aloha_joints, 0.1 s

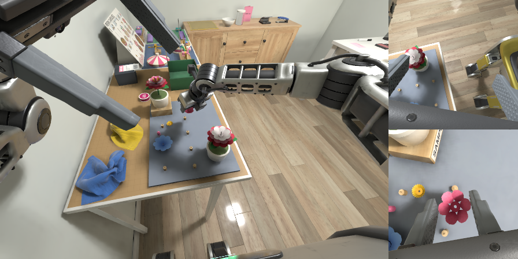R joints 82 28 -96 88 -119 56 44, 569 -56 107, 47 22 -86, 44 -90 0, 42. L joints 75 10 -23 121 -73 112 -7, 268 13 419, -13 -63 -76, -91 38 -17, 110. Torso joints 446. Base. Camera 117 -12 496, 65 -10 -76, -15 -99 0
[1.310, 0.180, -0.407, 2.105, -1.277, 1.951, -0.116, 1.00, 1.429, 0.482, -1.682, 1.540, -2.069, 0.970, 0.771, 0.38, 0.446, 0.000, 0.000, 0.000]

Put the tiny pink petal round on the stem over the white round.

[1.311, 0.180, -0.407, 2.105, -1.277, 1.951, -0.115, 1.00, 1.473, 0.600, -1.664, 1.786, -2.123, 1.101, 0.967, 0.38, 0.446, 0.000, 0.000, 0.000]
